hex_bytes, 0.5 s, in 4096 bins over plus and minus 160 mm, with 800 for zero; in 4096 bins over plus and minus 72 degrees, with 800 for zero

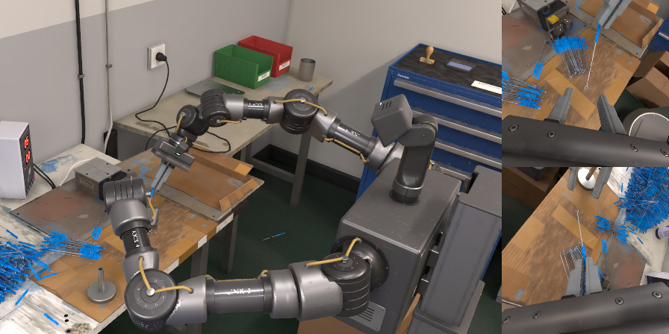R -176 873 1319, -43 80 -41, -83 -53 -17, 4. L -194 898 1170, 2 74 68, 100 4 -7, 42. Camera 1019, 5 51 86, 99 -11 0

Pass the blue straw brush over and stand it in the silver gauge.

7FE7FF7FF800800800FE47FD81290C7F08017F4D3E
